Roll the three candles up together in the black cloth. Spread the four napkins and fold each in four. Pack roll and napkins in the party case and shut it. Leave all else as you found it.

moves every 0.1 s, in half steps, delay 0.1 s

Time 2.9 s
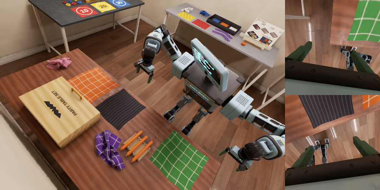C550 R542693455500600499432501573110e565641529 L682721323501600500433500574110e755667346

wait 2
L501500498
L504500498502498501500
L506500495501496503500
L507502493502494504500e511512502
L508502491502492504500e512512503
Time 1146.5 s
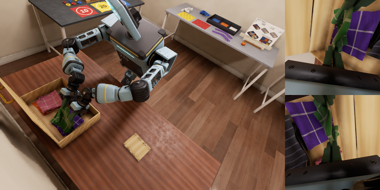C550 R416725395465576445451435442003e405681497 L432727376451576457549565558004e529655389

R507508504505500496500 L507508507505500496500
R504510505505500496500 L505508506505500496500
R504510505505500496500 L505508506505500496500
R505510506505500496500 L507508507505500496500
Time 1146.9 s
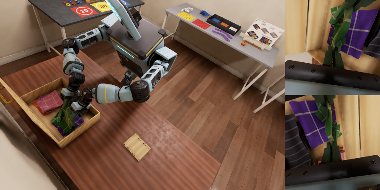C550 R417726396467579448449439440003e406682496 L434729377454578459551562560004e529655389

R504508505505500496500 L507508507505500496500
R504508505503500495500 L507508507505500496500
R504510505503500495500 L507508507505500496500
R504510505505500496500 L507508507505500496500
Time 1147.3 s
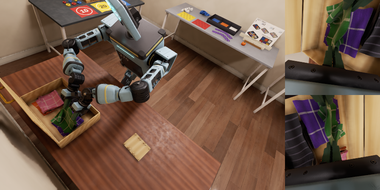C550 R418728397470581450447442438003e406682496 L435731379456581462553558562004e530656389

R504508505505500496500 L507508507505500496500
R504508505505500496500 L507508507503500495500
R504508505505500496500 L507508507504500493500
R504510505505500496500 L506510509506500495500
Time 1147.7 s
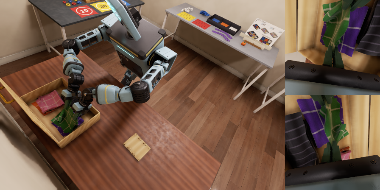C550 R419730398472584453446446436003e406682496 L437732380458584464554554564004e530656389

R504510505506500495500 L505510506505500496500
R504510505506500495500 L505510506505500496500
R504508505506500495500 L505508506506500495500
R502510504506500495500 L507510507506500495500
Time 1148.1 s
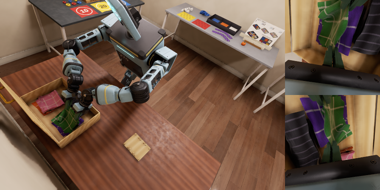C550 R420732399475587457444451434003e407683496 L438734382461586468556550566004e530657389

R503510502506500495500 L505510506508500496500
R505510503506500495500 L505510506506500495500
R505508503506500495500 L505510506506500495500e495496504
R502510504508500496500 L505512506507500493500e492500504
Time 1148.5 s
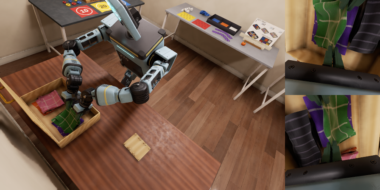C550 R420734400479589461442456431003e407683495 L439737383465589472558544568004e529658389

R502510504508500496500 L504510505507500493500
R504512505507500493500 L505512506507500493500
R502508504507500493500 L505508506506500495500
R502508504506500495500 L505510506506500495500
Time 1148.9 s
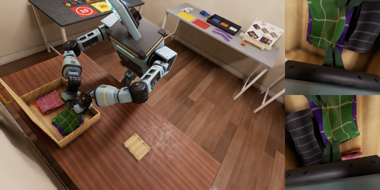C550 R421737401483593466440463429003e409684494 L440739385470593478560537571004e528659389

R502508504505502496500 L504510505506500495500
R503506502505500496500 L504508505505500496500
hold
R500500500
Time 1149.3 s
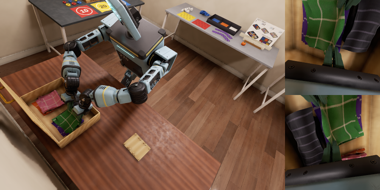C550 R422738402486594470439468427003e409684493 L441741386473594481562532572004e528660390

hold
hold
R498500499500500500523 L500500500500500500522
hold
hold
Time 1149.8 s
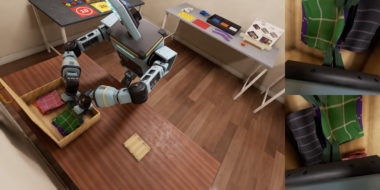C550 R422738402486594470439468427008e409684493 L441741386473594481561532572010e528660390

L500498500
hold
R502498501 L502498501
hold
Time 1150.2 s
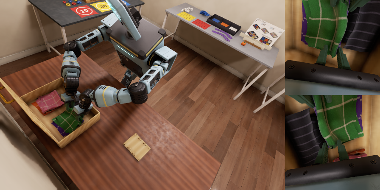C550 R422738401486594470439468427026e409684493 L441741386473594481562532572026e528660389

R499498502499502502500 L502498501
R499498502 L502496504
L502496504499500502500
R500498500
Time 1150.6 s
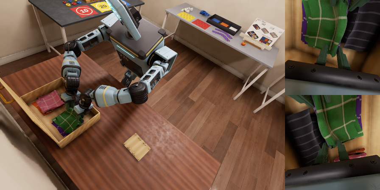C550 R422738402485594470439467428026e409684493 L442740386473594481561532572026e529659389

R500498500 L502498501
R500498500
hold
L502500501
